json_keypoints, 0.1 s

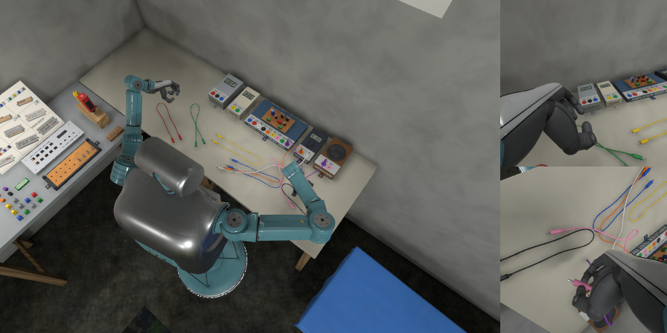R 439 -410 130, 27 -76 -60, 25 65 -72, 1, tips 18 35 106, 19 56 107, 7 45 63. L 523 356 265, -1 -50 -87, -100 2 0, 9, tips 17 -30 106, 18 -64 108, 6 -43 74. Base. Camera -187 -461 1527, 38 22 -90, 45 -89 -3
{"right": {"points": [407.1, -319.0, 201.8, 436.4, -416.6, 137.6, 441.6, -402.9, 122.6], "thumb": [18.3, 34.7, 106.0], "index": [19.3, 56.1, 107.3], "middle": [6.7, 45.1, 62.9]}, "left": {"points": [524.7, 415.4, 369.0, 508.8, 356.0, 265.0, 538.0, 355.3, 265.0], "thumb": [17.4, -29.6, 106.0], "index": [17.6, -64.2, 107.5], "middle": [6.4, -43.2, 73.7]}, "base": [0.0, 0.0, 0.000]}

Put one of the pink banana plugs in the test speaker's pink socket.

{"right": {"points": [432.0, -324.1, 207.9, 460.2, -424.1, 147.0, 469.9, -411.8, 134.6], "thumb": [19.3, 42.7, 102.0], "index": [20.3, 49.1, 103.3], "middle": [6.7, 45.1, 62.8]}, "left": {"points": [524.5, 415.1, 369.3, 508.6, 355.8, 265.2, 537.8, 355.1, 265.3], "thumb": [17.4, -29.4, 106.0], "index": [17.5, -63.9, 107.5], "middle": [6.3, -43.3, 73.9]}, "base": [0.0, -0.2, 0.000]}
